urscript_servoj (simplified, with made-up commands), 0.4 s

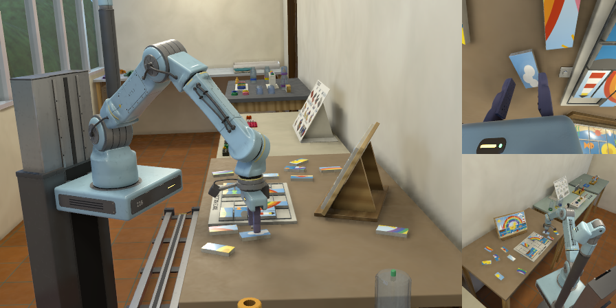R joints 24 50 11 86 -26 52 -60, 623 -172 36, 0 0 -100, -62 79 0, 41. Torso joints 541. Base. Camera 1148 -1311 532, -44 86 -25, 90 44 -4
servoj([0.4147, 0.8808, 0.1924, 1.4972, -0.4463, 0.9115, -1.0486])
rq_move(110)
set_torso([0.541])
set_base([0.000, 0.000, 0.0000])

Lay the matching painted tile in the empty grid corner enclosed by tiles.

servoj([0.4110, 0.9034, 0.1889, 1.5020, -0.4424, 0.8791, -1.0325])
set_base([0.000, 0.000, 0.0002])
